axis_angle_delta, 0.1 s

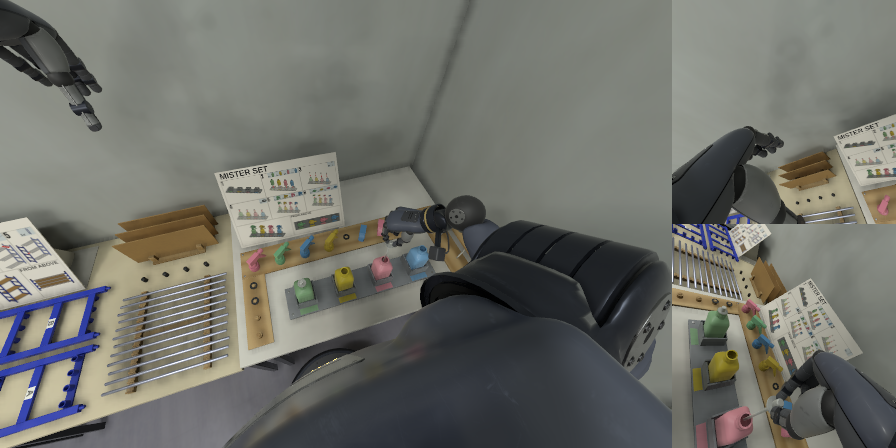R 312 -339 253, 5 2 -100, 86 50 5, 1, tips 15 35 125, 16 56 126, 6 45 63, -10 43 56, -22 42 51. L 602 96 636, 0 0 -100, -100 0 0, 96, tips 15 12 123, 21 -106 124, 4 -106 125, -13 -107 122, -28 -104 102. Base. Head -31 56. Camera 111 -37 830, 48 -29 -83, -52 -85 0

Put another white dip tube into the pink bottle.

right position: -0.1 -0.1 -3.7; rotation: -0.32 0.95 -0.02 0.6; gripper: 0.0; thumb: 0.2 1.2 -0.3; index: 0.2 -1.2 -0.4; middle: 0.0 0.0 0.0; ring: 0.0 0.0 0.0; little: 0.0 0.0 0.0
left position: 0.0 0.0 0.0
